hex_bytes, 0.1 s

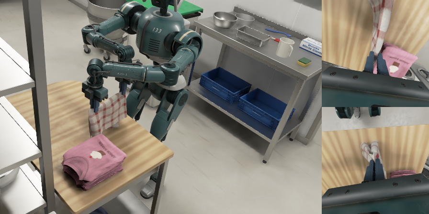R -61 887 1330, 0 100 0, 80 0 -59, 3. L -170 886 1168, 0 100 1, 81 0 -58, 10. Base. Camera 1892, 8 58 81, 99 -14 0

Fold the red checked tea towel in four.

8078618097FF7F5894FBF7FB7D9806801808895F33800800800
